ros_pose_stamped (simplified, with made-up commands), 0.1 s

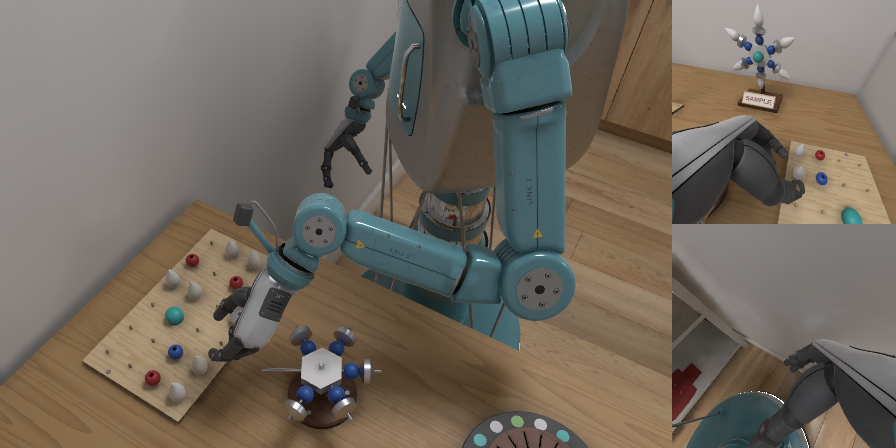R 195 -227 562, -16 77 -61, 78 -28 -56, 96, tips 15 -12 123, 21 106 124, 4 106 125. L 447 376 855, 63 -27 -73, -13 -96 24, 24, tips 15 -20 124, 15 -74 126, 6 -43 74. Base. Camera 333 858 1598, -7 -67 -74, -99 10 0
right_pose: {position: {x: 0.1948, y: -0.2271, z: 0.5619}, orientation: {x: -0.789, y: -0.429, z: -0.125, w: 0.421}}
right_gripper: {position: 0.0960}
right_thumb: {thumb_x: 0.0150, thumb_y: -0.0120, thumb_z: 0.1231}
right_index: {index_x: 0.0212, index_y: 0.1056, index_z: 0.1242}
right_middle: {middle_x: 0.0041, middle_y: 0.1063, middle_z: 0.1253}
left_pose: {position: {x: 0.4474, y: 0.3764, z: 0.8548}, orientation: {x: 0.929, y: -0.021, z: 0.343, w: 0.137}}
left_gripper: {position: 0.0237}
left_thumb: {thumb_x: 0.0153, thumb_y: -0.0200, thumb_z: 0.1240}
left_index: {index_x: 0.0152, index_y: -0.0742, index_z: 0.1256}
left_middle: {middle_x: 0.0058, middle_y: -0.0431, middle_z: 0.0740}
base: {forward: 0.0000, left: 0.0000, turn_left: 0.000}

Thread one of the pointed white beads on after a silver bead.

right_pose: {position: {x: 0.1949, y: -0.2270, z: 0.5620}, orientation: {x: -0.789, y: -0.429, z: -0.125, w: 0.421}}
left_pose: {position: {x: 0.4564, y: 0.3593, z: 0.8450}, orientation: {x: 0.924, y: -0.046, z: 0.372, w: 0.068}}
left_gripper: {position: 0.0243}
left_thumb: {thumb_x: 0.0146, thumb_y: -0.0205, thumb_z: 0.1241}
left_index: {index_x: 0.0152, index_y: -0.0743, index_z: 0.1255}
left_middle: {middle_x: 0.0058, middle_y: -0.0432, middle_z: 0.0742}
base: {forward: -0.0001, left: 0.0000, turn_left: 0.000}
